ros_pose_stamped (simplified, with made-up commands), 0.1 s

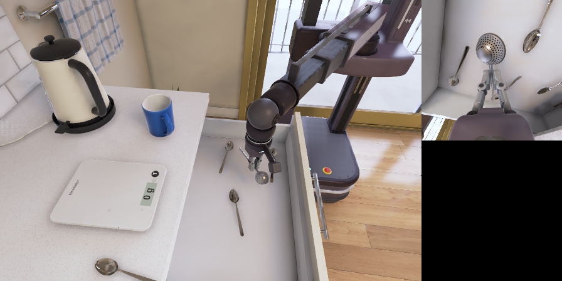R 689 -412 834, 0 0 -100, 50 -86 0, 4. Camera 1169 -467 1415, -70 -10 -71, -14 99 -1
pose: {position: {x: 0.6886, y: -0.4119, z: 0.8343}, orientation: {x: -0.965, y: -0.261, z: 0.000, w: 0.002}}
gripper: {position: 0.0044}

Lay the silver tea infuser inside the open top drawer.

pose: {position: {x: 0.6885, y: -0.4120, z: 0.8062}, orientation: {x: -0.965, y: -0.261, z: -0.001, w: 0.002}}
gripper: {position: 0.0000}
